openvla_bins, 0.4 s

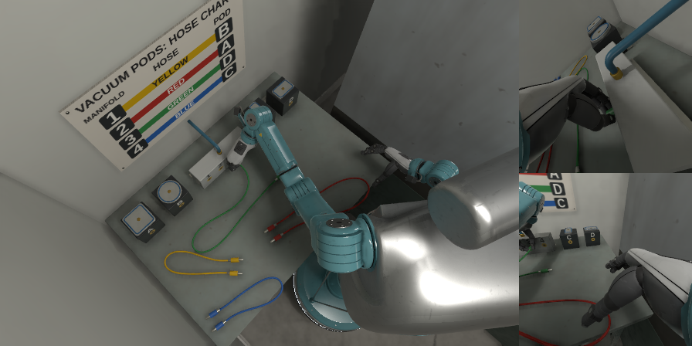R 367 -17 1130, -63 38 68, -18 -92 36, 96, tips 15 -12 123, 21 106 124, 4 106 125. L -78 -41 1220, -1 29 96, 57 -78 25, 8, tips 14 -36 124, 23 -59 125, 8 -58 125. Base. Camera 1181, 1 -35 -94

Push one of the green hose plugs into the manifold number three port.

128 128 128 128 128 128 255 128 128 128 128 128 128 128 128 128 124 121 131 128 128 128 0 128 128 128 128 128 128 128 128 128 128 128 128
